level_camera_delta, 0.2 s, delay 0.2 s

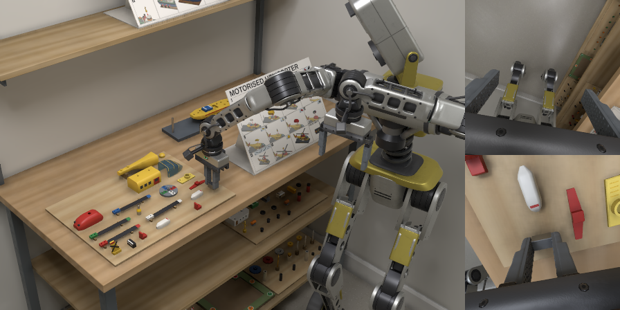R -46 1167 1661, 0 100 0, -68 0 73, 25. L 304 878 1372, 0 100 0, -82 0 57, 110. Base. Camera 1200, 1 54 84, 100 -2 0

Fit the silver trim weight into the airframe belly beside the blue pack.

R486469536500528500475 L500500500 B500500500
